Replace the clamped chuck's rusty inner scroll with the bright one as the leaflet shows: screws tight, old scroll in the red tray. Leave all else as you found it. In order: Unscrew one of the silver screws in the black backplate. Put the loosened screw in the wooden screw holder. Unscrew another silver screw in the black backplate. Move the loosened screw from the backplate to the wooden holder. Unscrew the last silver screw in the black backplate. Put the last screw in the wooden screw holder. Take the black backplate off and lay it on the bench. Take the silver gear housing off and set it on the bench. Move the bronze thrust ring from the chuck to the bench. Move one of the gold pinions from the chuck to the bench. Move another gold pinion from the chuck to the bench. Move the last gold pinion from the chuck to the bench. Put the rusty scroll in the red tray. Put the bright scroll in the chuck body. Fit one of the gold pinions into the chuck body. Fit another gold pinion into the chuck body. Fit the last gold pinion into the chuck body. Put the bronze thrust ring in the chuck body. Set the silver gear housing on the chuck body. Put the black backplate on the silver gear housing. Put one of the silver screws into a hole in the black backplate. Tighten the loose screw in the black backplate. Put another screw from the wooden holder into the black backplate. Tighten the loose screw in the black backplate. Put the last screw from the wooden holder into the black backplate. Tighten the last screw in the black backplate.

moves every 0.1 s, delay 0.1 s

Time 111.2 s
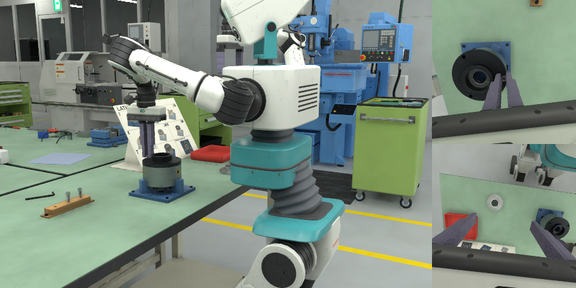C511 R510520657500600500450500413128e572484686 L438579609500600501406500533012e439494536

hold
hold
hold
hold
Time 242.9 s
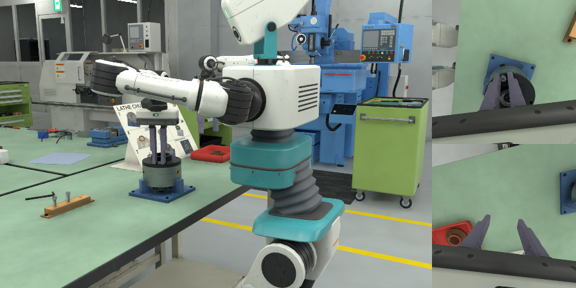C511 R489568669500600500424500436064e560502694 L450580588500600500401500512017e432507515

hold
L501500500500475500500
L500500500500450500500e501494499
L500500500500441500500
L500500500500441500500
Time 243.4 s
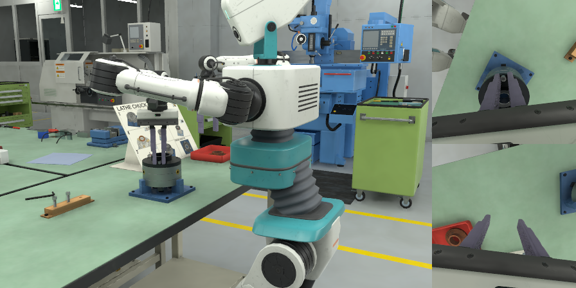C511 R489568669500600500424500436064e560502694 L450580587500600500403500475017e432506515

L500500500500441500500e502492501
L500499500500441500500
L500500500500440500500
L500500500500440500500e502492501
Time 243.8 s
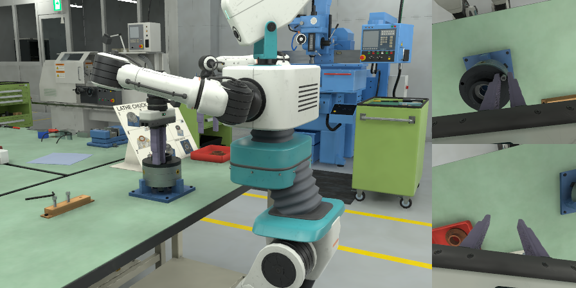C511 R489568669500600500423500436064e560502694 L450580587500600500459500409017e433503515

L500500500500441500500
L500499500500441500500
L500500500500441500500e503490500
L500500500500441500500
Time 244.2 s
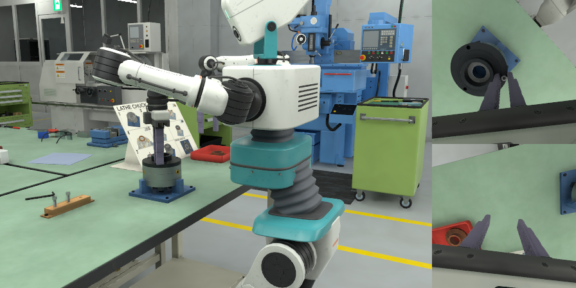C511 R489568669500600500424500436064e560502694 L450580587500600499555500417017e434499516

L500500500500440501500
L500500500500440501500e504489501
L500500500501441500500
L500499500501441500500
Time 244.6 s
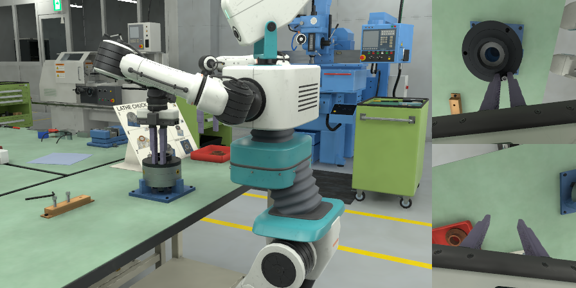C511 R489568669500600500424500436064e560502694 L450580587500600499598500480017e435496516

L500499500500441500500e505488502
L500500500500441500500
L500500500500441500500
L501500500500441500500
